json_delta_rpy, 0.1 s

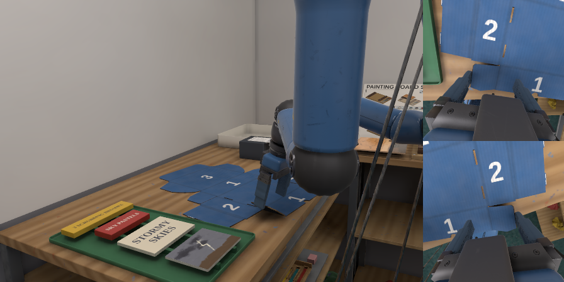R 391 -280 55, 24 2 -97, 10 -100 0, 94. L 359 -14 52, 25 2 -97, 12 -99 0, 94. Base. Camera -187 681 394, 72 -65 -21, -68 -74 -3

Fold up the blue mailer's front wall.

{"right": {"position": {"x": -0.4, "y": 6.8, "z": 6.3}, "rotation": {"roll": 0.3, "pitch": 0.8, "yaw": 0.3}, "grip": 0.91}, "left": {"position": {"x": 0.7, "y": -7.4, "z": 5.3}, "rotation": {"roll": -0.5, "pitch": 0.4, "yaw": -0.1}, "grip": 0.91}}
